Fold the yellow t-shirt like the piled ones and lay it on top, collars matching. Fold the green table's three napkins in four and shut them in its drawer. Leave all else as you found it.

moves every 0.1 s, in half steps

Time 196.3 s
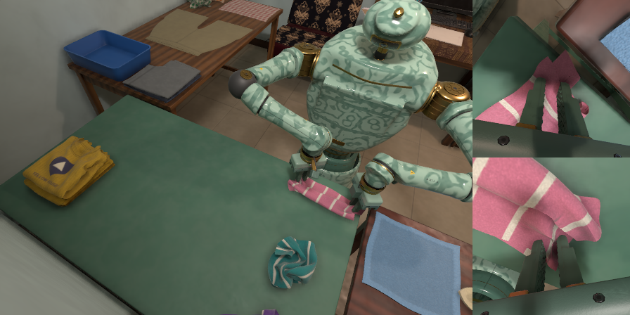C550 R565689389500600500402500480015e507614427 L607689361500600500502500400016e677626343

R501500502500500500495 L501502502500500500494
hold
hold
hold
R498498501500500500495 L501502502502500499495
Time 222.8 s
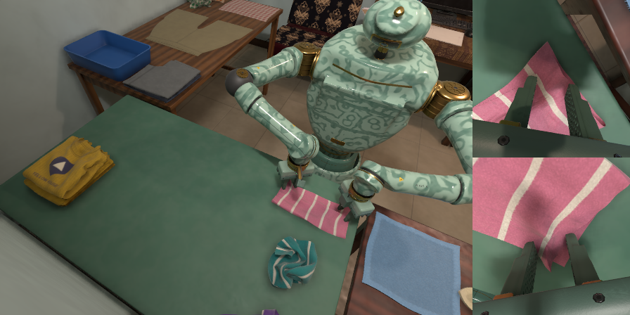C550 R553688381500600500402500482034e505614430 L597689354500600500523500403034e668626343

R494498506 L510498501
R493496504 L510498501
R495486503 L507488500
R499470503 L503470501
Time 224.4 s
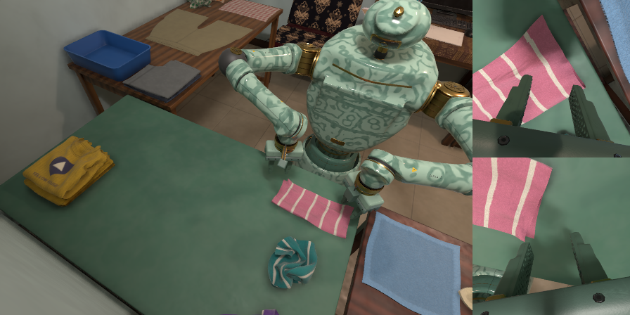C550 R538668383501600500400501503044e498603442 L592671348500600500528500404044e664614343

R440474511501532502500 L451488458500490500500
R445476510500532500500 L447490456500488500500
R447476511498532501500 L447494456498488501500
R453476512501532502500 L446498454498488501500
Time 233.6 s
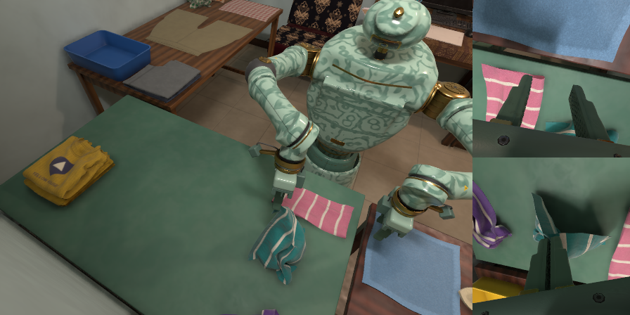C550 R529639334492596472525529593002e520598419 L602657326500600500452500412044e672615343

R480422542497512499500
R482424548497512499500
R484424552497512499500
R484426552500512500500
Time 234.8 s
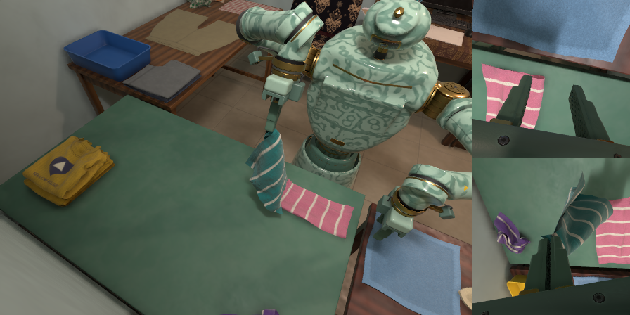C550 R522599364486595472544531584002e512575442 L602657326500600500452500412044e672615343

R500466533
R501480519503502501500
R502492506
hold
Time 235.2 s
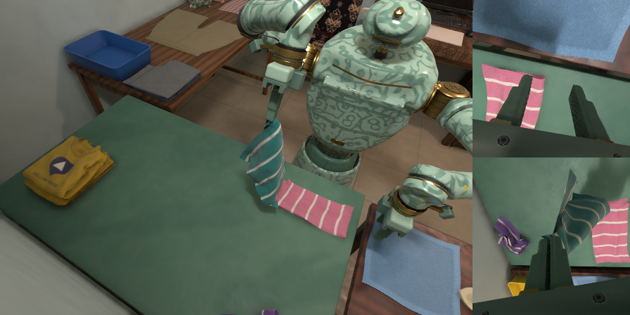C550 R522596367485595473545530584002e512572445 L602657326500600500452500412044e672615343

hold
hold
B500495500
B500485500
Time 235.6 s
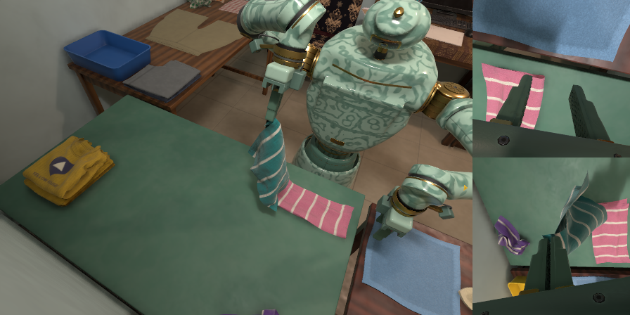C550 R522596367485595474545530584002e512572445 L602657327499600500452500412044e671615343

B500472500
B500460500
B500451499
B500444499
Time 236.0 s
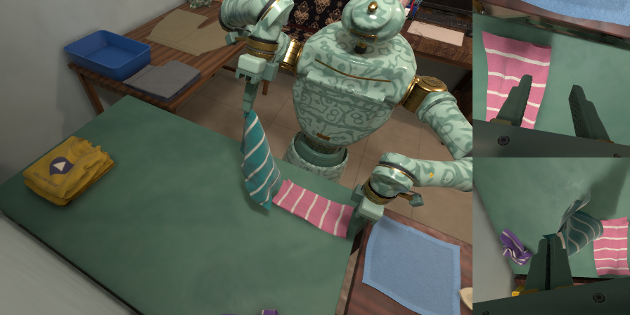C550 R506596376485595474545530584002e499572453 L585657335499600500452500412044e658615350

B500439500
B500437500
B500437500
B500441499
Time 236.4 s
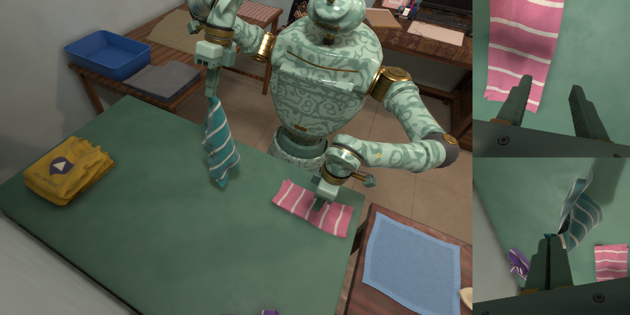C550 R482596389485595473545530584002e475572465 L562657348500600500452500412044e635615363

B500448499
B500457500
B500468500
L504500499500500500500 B500480500
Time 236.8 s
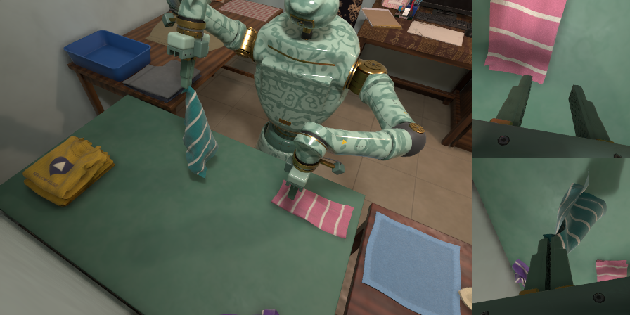C550 R467596397485595473546530584002e459572475 L547657356500600500452500412044e618615372

hold
hold
B500500500
hold
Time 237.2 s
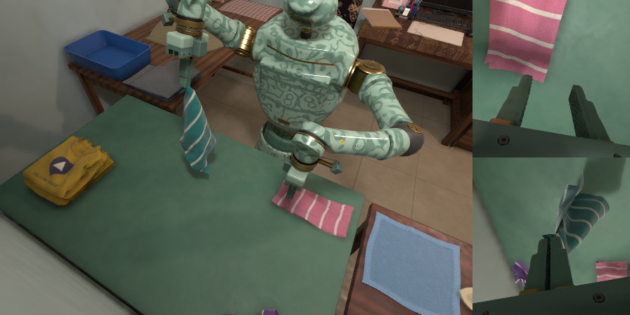C550 R467596397485595473545530584002e457572475 L547657356500600500452500412044e616615373

hold
hold
hold
hold
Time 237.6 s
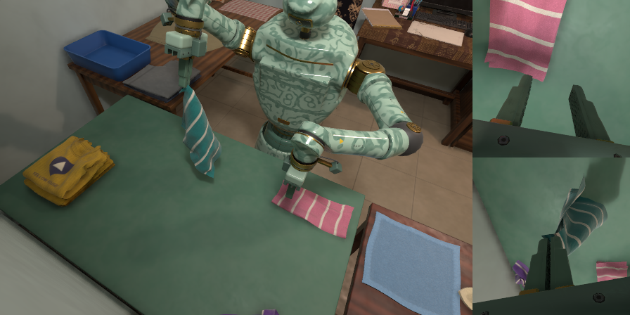C550 R466596398485595473545530584002e457572476 L546657357500600500452500412044e616615373

hold
hold
hold
hold
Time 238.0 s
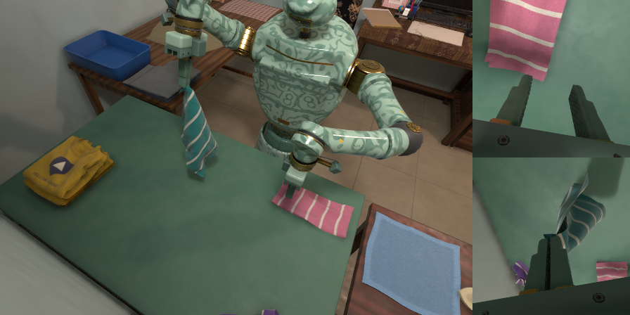C550 R466596398485595473545530584002e457572476 L546657357500600500452500412044e616615373

hold
hold
hold
hold
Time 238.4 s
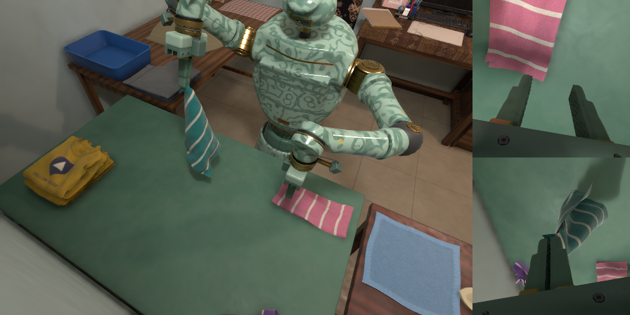C550 R466596398485595473545530584002e457572476 L546657357500600500452500412044e616615373

hold
hold
hold
hold
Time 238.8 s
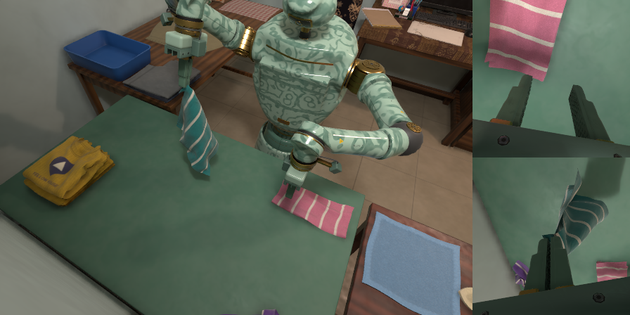C550 R466596398485595473545530584002e457572476 L546657357500600500452500412044e616615373

hold
hold
hold
hold
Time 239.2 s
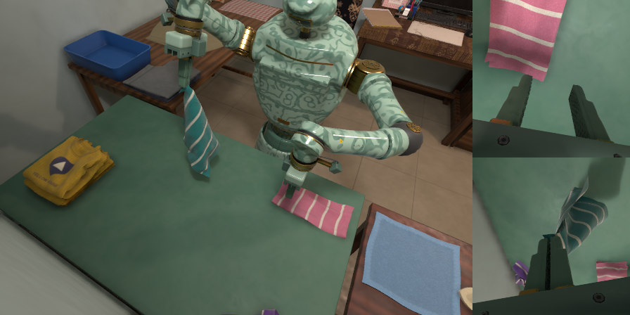C550 R466596398485595473545530584002e457572476 L546657357500600500452500412044e616615373

hold
hold
hold
hold
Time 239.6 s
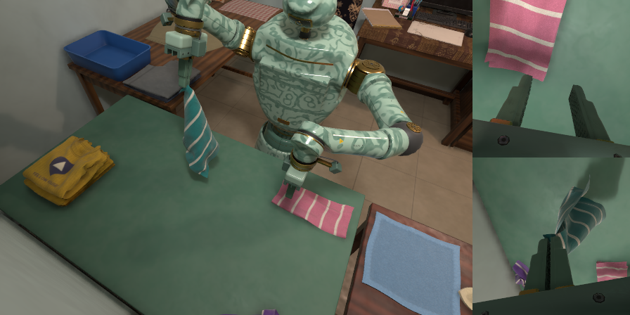C550 R466596398485595473545530584002e457572476 L546657357500600500452500412044e616615373

hold
hold
hold
hold
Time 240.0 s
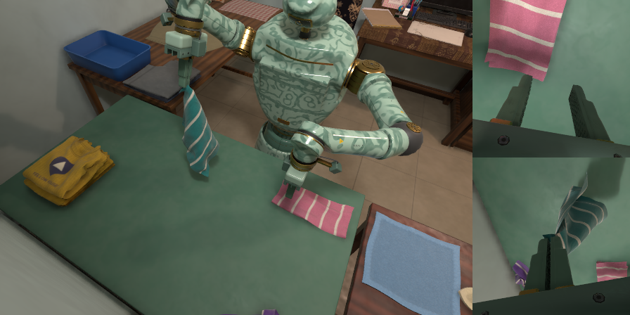C550 R466596398485595473545530584002e457572476 L546657357500600500452500412044e616615373

hold
hold
hold
hold
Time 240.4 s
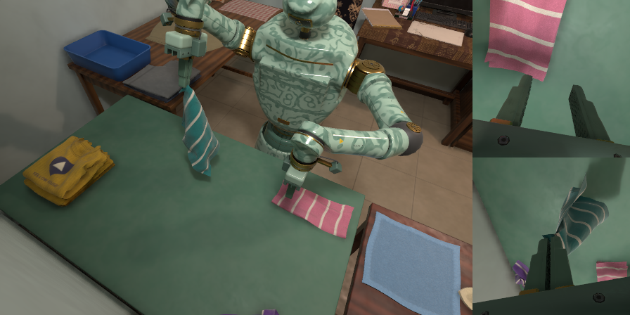C550 R466596398485595473545530584002e457572476 L546657357500600500452500412044e616615373

hold
hold
hold
hold
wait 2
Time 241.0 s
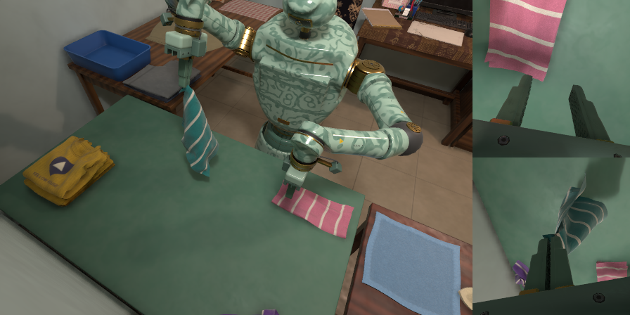C550 R466596398485595473545530584002e457572476 L546657357500600500452500412044e616615373

hold
hold
hold
hold
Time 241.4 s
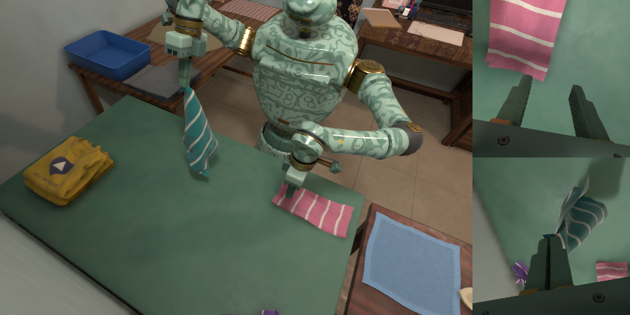C550 R466596398485595473545530584002e457572476 L546657357500600500452500412044e616615373

hold
hold
R501498502499506498500
R503498501499512496500
R503500498499516496500
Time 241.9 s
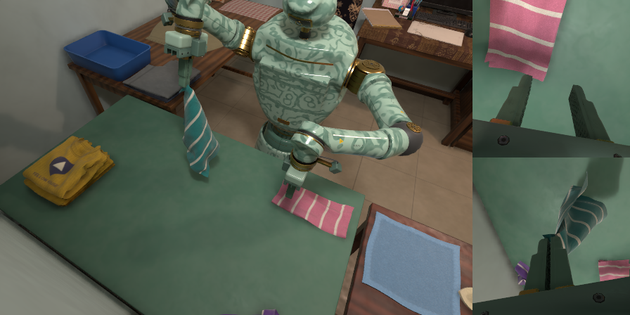C550 R467596398486595474549530582002e457572475 L546657357500600500452500412044e616615373

R503500498499516496500
R503500498498518494500
R503500498498522494500
R503500498498524494500
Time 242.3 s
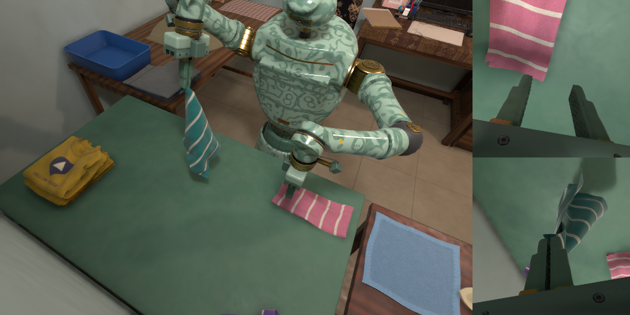C550 R467596397486596475561528574002e458572474 L546657357500600500452500412044e616615373

R506500498498524494500
R506500498499524491500
R505500497499526491500
R507500496499526491500
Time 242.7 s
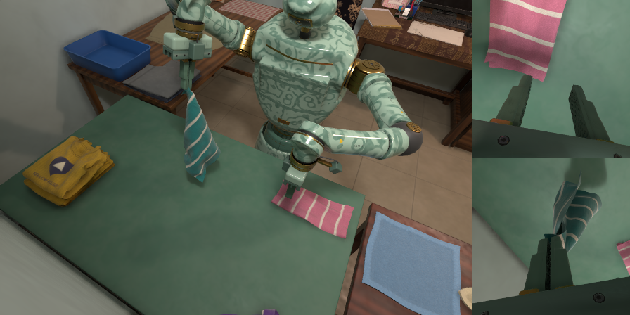C550 R468596396487596477575525561002e459573472 L546657357500600500452500412044e616615373

R507502496497528492500
R507502496497528492500
R507502496500528493500
R508502494500528493500
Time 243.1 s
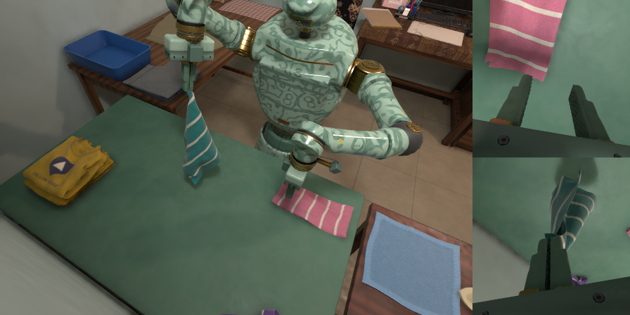C550 R469597395488597479587520544002e460573470 L546657357500600500452500412044e616615373

R508502494500528493500
R508502494500528493500
R508502494500528493500
R510504493500528493500
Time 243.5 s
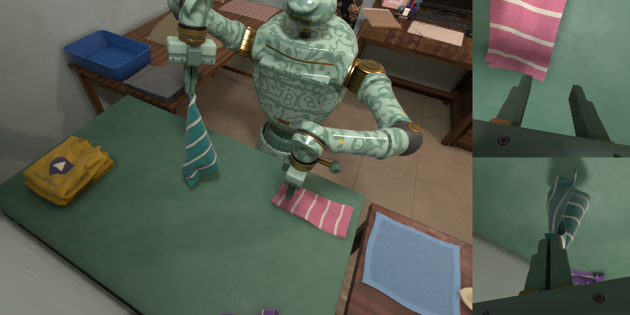C550 R471598393489598482596515525002e462573467 L546657357500600500452500412044e616615373

R510506493500528493500
R508506494500526493500
R507506496500524493500
R507508496501520494500
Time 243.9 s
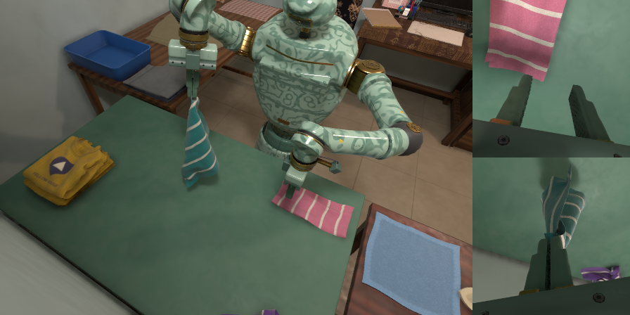C550 R472599392491598484599510506002e464574464 L546657357500600500452500412044e616615373

R508514497501516497500
R508524497
R506536498499502498500
R504542499
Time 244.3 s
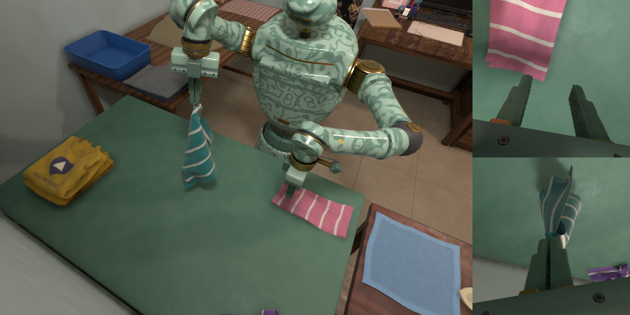C550 R474604391491598485600509499002e462577463 L546657357500600500452500412044e616615373

R504540499
R503522501
hold
hold
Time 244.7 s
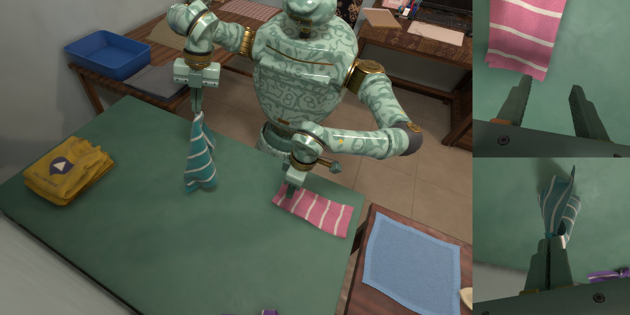C550 R474610390492598485600508499002e459581463 L546657357500600500452500412044e616615373

R501498502
hold
hold
hold
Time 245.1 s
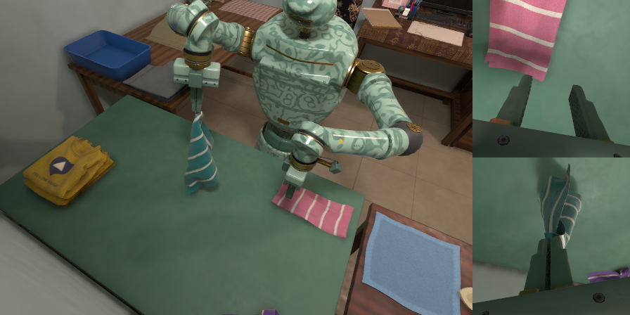C550 R474610390492598485600508499002e459581463 L546657357500600500452500412044e616615373

hold
hold
hold
R503488501502484503500
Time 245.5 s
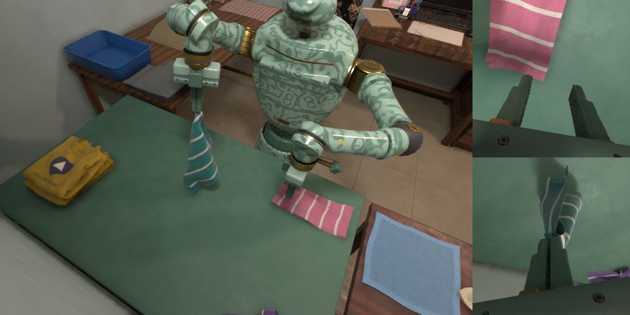C550 R474610390492598485600508499002e459581463 L546657357500600500452500412044e616615373

R504478502505468504500
R504472502505462504500
R502472503506460506500
R501472504504460507500
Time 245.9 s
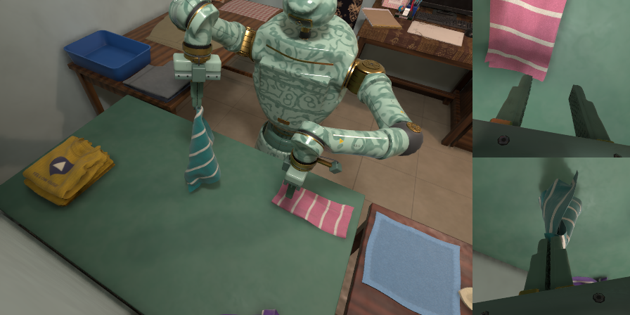C550 R475605391492599486596511524002e463577463 L546657357500600500452500412044e616615373

R501474504503460505500
R499476503505460504500
R499482503505460504500
R501490502503462505500
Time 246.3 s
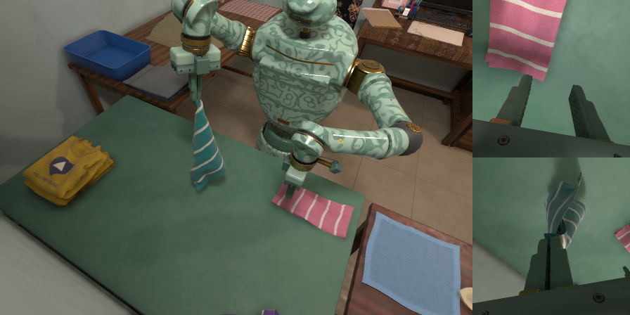C550 R475600391493599487585513552002e466573463 L546657357500600500452500412044e616615373

R502496503503462505500
R501498504505460504500
R501498504505460504500
R501498504505460504500
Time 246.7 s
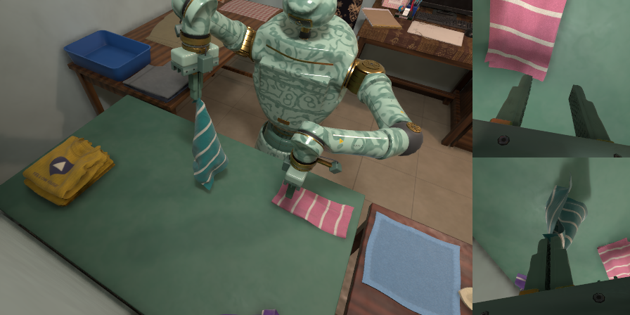C550 R475600391494599488566513574002e467573463 L546657357500600500452500412044e616615373

R499498503503460505500
R499498503503460505500
R502498503505460504500
R502498503505460504500
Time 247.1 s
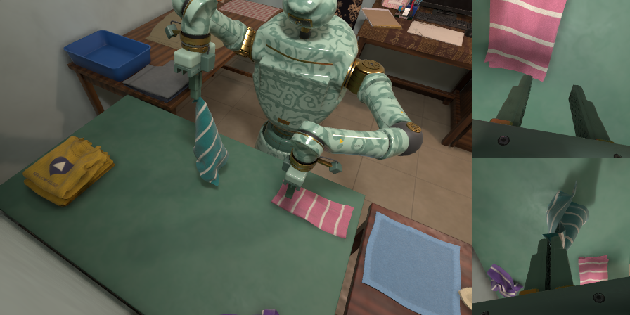C550 R475600392494599489541512590002e467572463 L546657357500600500452500412044e616615373

R501500504504460502500
R499500503504460502500
R499498503504462502500
R502498503505462504500
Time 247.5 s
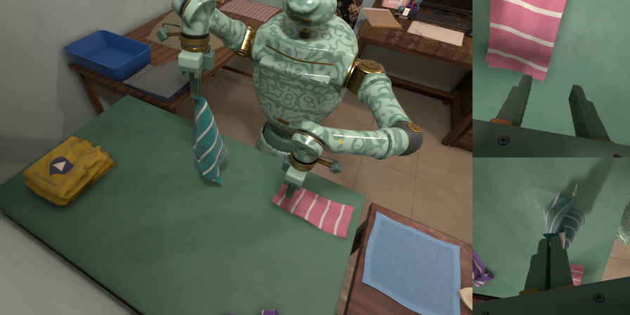C550 R475600392495599491513510599002e468571464 L546657357500600500452500412044e616615373

R501498504503460505500
R499498503502460503500
R499498503504460502500
R502498503504460502500
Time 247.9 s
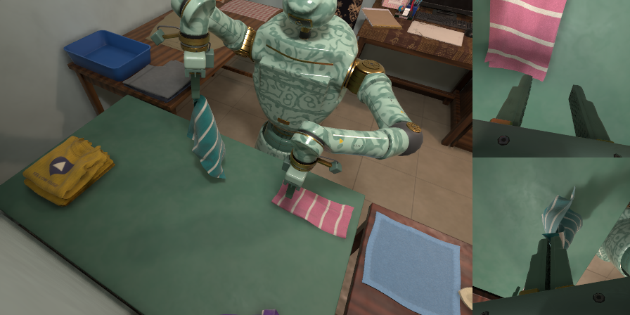C550 R474600392495600492483507598002e468571464 L546657357500600500452500412044e616615373

R502498503504460502500
R501500504504460502500
R499500503504460502500
R499500503503460501500
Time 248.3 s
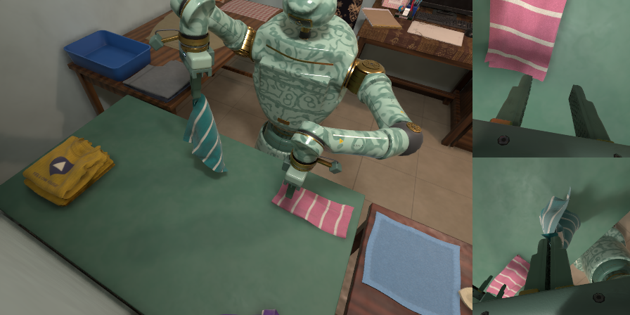C550 R475600393496600493455504589002e469570464 L546657357500600500452500412044e616615373

R502498503503460501500
R501498504504460502500
R499498503504460502500
R499498503503460501500
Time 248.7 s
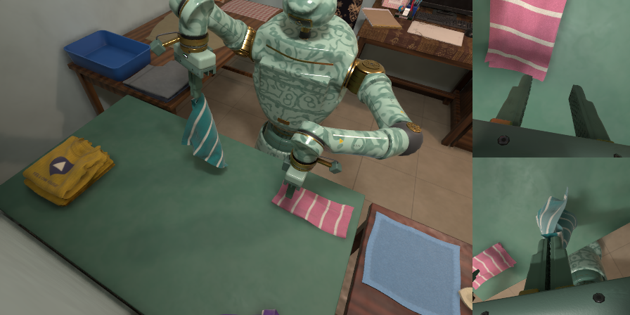C550 R475600393497600495431502572002e470570463 L546657357500600500452500412044e616615373

R499498503503460501500
R501498504503460501500
R502498503501460502500
R502498503501460502500
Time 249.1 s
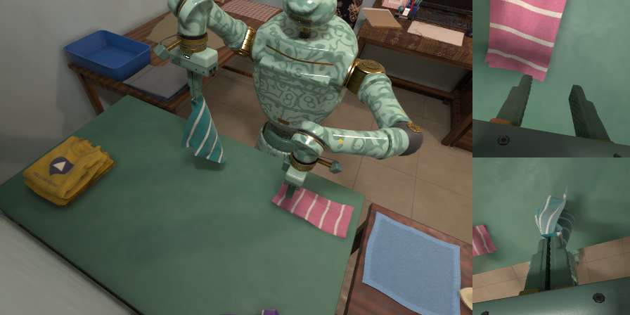C550 R475600394498600495413501549002e470569464 L546657357500600500452500412044e616615373

R499498503503460501500
R499498503503460501500
R502500503503460501500
R502500503503460501500
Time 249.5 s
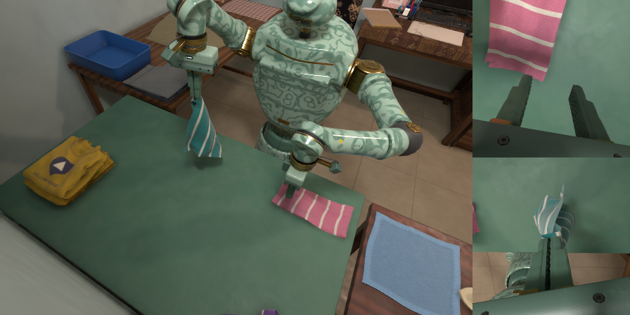C550 R475600394499600496402499521002e470569464 L546657357500600500452500412044e616615373

R501498504503460501500
R499498503503460501500
R499498503503460501500 L498498504501500502500
R502498503503460501500 L487498509505498511500
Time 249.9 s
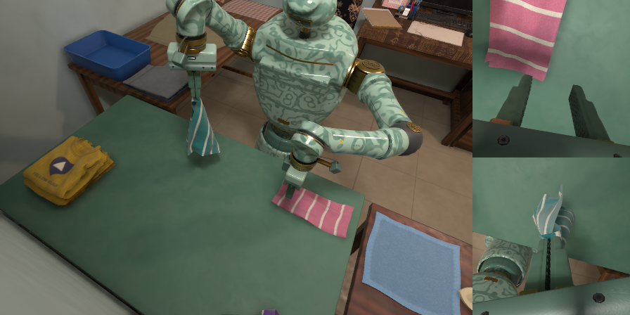C550 R474600394499600498400499492002e471569463 L546657357500600500452500412044e616615373

R501498504503460501500 L475500517509498521500
R501500504502460499500 L468500521512498526500
R499500503502460499500 L467498522513498527503
R499500503502460499500 L466498521513498527500
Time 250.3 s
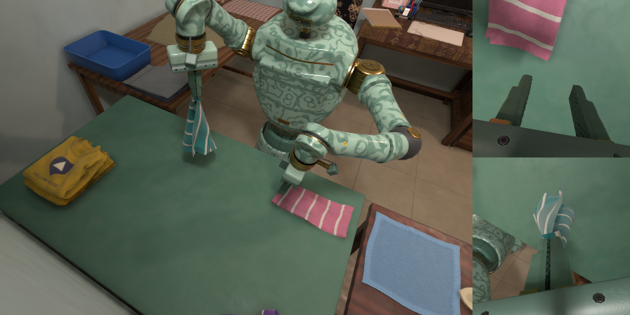C550 R474600395500600499407500463002e471568463 L540657361483598508453499412047e618620373

R502498503503462501500 L466500521513496527500
R502500503503460501500 L468500521513496527500
R499504503500460500500 L468500521513498527500
R499510503500460500500 L467498522513498527500
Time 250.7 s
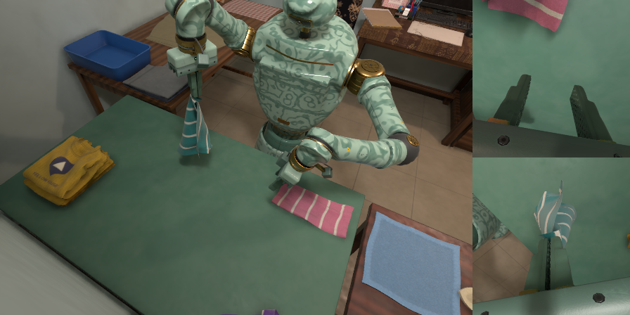C550 R475601395500600500422500438002e472568463 L533657365464592517456499410047e620627373

R501514504500460500500 L464498522513496527500
R502514503500460500500 L467498522513496527500
R502514503500460500500 L467500522513498527503
R501514504502460499500 L468500521512498528500
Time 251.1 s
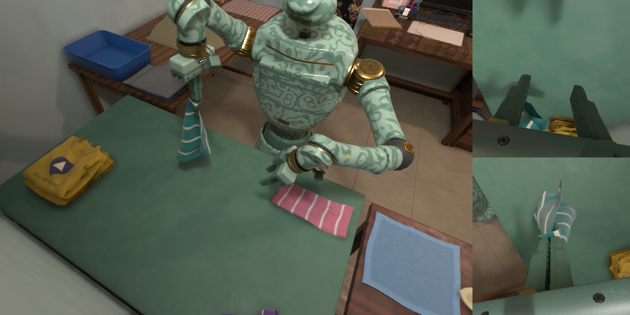C550 R475604396500600500444500417002e469569464 L526657369447581524458499409049e622635375

R499514503502460499500 L466500521512498528500
R499514503500460500500 L467500522513496527500
R502514503500464500500 L468500521512496526500
R502508503500476500500 L482498512508498516500
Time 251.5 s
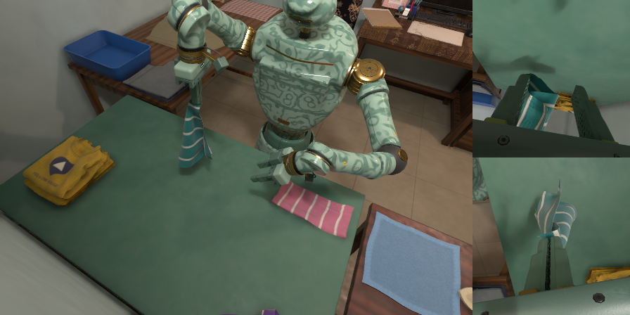C550 R475607396500600500469500405002e467570465 L519657373432567529460500408050e622643377

R501502502
L501498502
hold
hold
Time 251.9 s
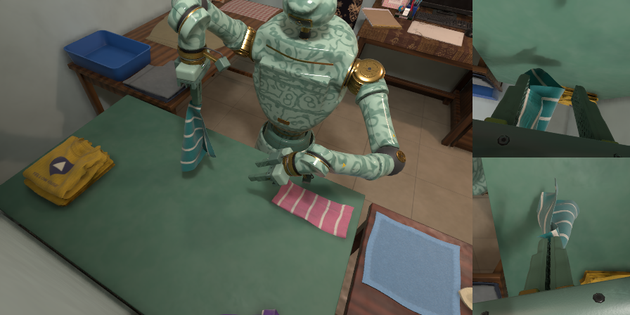C550 R475608396500600500473500404002e467571465 L518657374430564531460500408050e622645377

hold
hold
hold
hold
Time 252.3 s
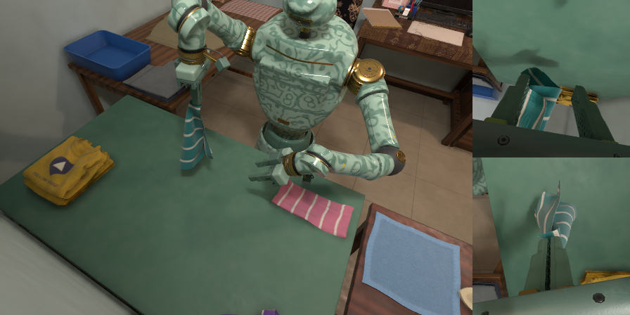C550 R475608396500600500473500404002e467571465 L518657374430564531460500408050e622645377

hold
hold
hold
hold
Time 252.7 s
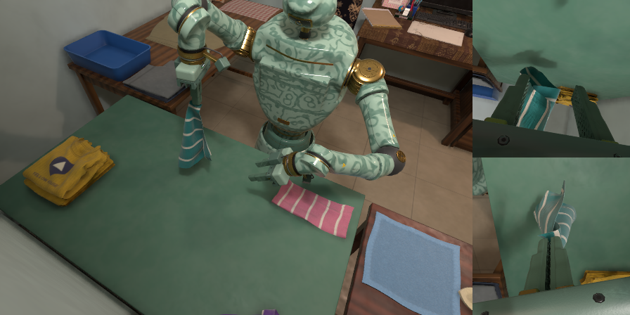C550 R475608396500600500473500404002e467571465 L518657374430564531460500408050e622645377

hold
hold
hold
hold
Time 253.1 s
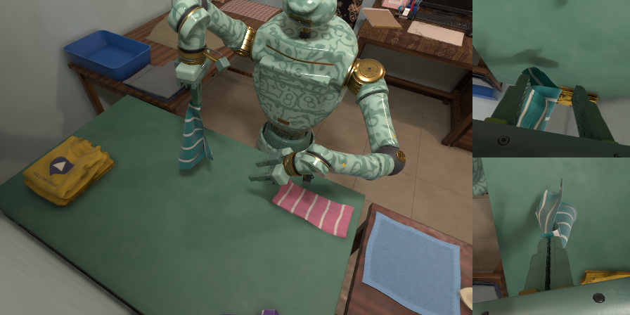C550 R475608396500600500473500404002e467571465 L518657374430564531460500408050e622644377

hold
hold
hold
hold
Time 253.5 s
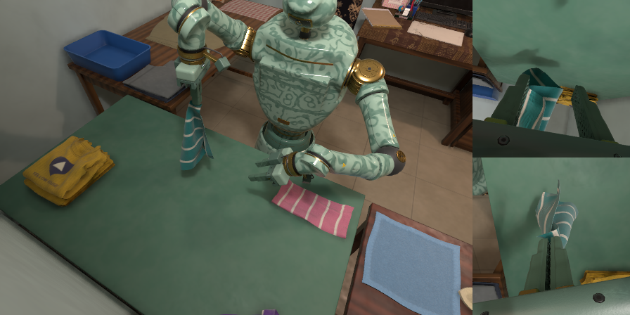C550 R475608396500600500473500404002e467571465 L518657374430564531460500408050e622645377

hold
hold
hold
hold
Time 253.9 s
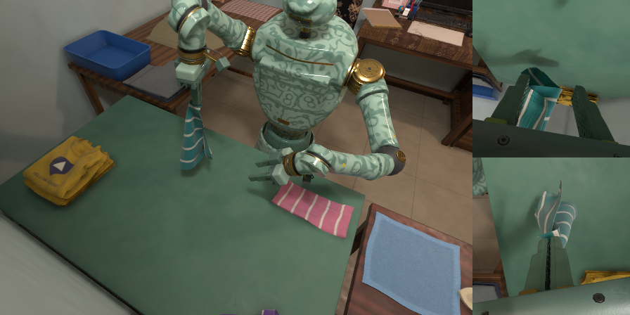C550 R475608396500600500473500404002e467571465 L518657374430564531460500408050e622645377

hold
hold
hold
hold
